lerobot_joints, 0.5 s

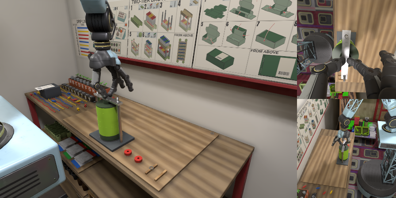R joints -9 22 19 127 -12 33 39, 515 214 1008, 0 0 -100, 100 -4 0, 1, tips 0 -14 176, 30 103 172, 0 10 178, -30 101 173. Torso joints 557. Base. Camera 81 -400 1275, 69 62 -38, 66 -75 -2
{"j1.pos": -8.8, "j2.pos": 21.9, "j3.pos": 18.6, "j4.pos": 126.8, "j5.pos": -12.4, "j6.pos": 32.7, "j7.pos": 39.0, "grip.pos": 1, "thumb_x.pos": 0.0, "thumb_y.pos": -14.2, "thumb_z.pos": 175.6, "index_x.pos": 30.3, "index_y.pos": 103.0, "index_z.pos": 172.3, "middle_x.pos": 0.0, "middle_y.pos": 10.4, "middle_z.pos": 177.5, "ring_x.pos": -30.3, "ring_y.pos": 101.0, "ring_z.pos": 172.9, "t1.pos": 557.0, "forward.pos": 0.0, "left.pos": 0.0, "turn_left.pos": 0.0}

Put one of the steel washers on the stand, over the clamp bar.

{"j1.pos": -7.8, "j2.pos": 19.4, "j3.pos": 19.6, "j4.pos": 126.1, "j5.pos": -10.7, "j6.pos": 35.8, "j7.pos": 37.4, "grip.pos": 16, "thumb_x.pos": 0.0, "thumb_y.pos": -25.7, "thumb_z.pos": 175.6, "index_x.pos": 30.3, "index_y.pos": 123.8, "index_z.pos": 158.1, "middle_x.pos": 0.0, "middle_y.pos": 22.5, "middle_z.pos": 177.5, "ring_x.pos": -30.3, "ring_y.pos": 124.3, "ring_z.pos": 156.9, "t1.pos": 557.0, "forward.pos": 0.0, "left.pos": 0.0, "turn_left.pos": 0.0}
